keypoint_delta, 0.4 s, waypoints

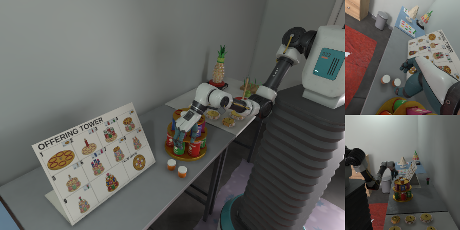R 91 557 731, 2 100 -1, -79 1 -61, 52, tips 15 13 125, 24 81 126, 6 80 126, -10 40 66, -22 39 60. Base. Camera 721, 3 50 86, 100 -6 0

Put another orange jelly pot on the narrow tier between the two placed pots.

R497603478505500497488499506t500499500i500500500l501501500 B500500500
